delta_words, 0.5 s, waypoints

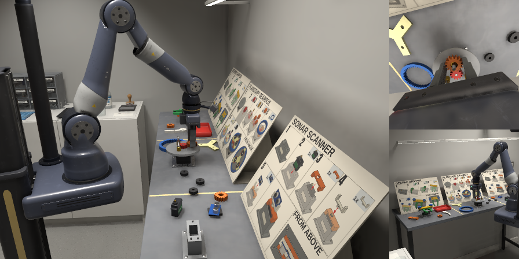R -17 445 1113, -1 100 0, 17 0 -98, 40. Base. Camera 529, 0 33 94, 100 1 0

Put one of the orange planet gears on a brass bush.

R down 7 tipaway 0 close 8 B500500500
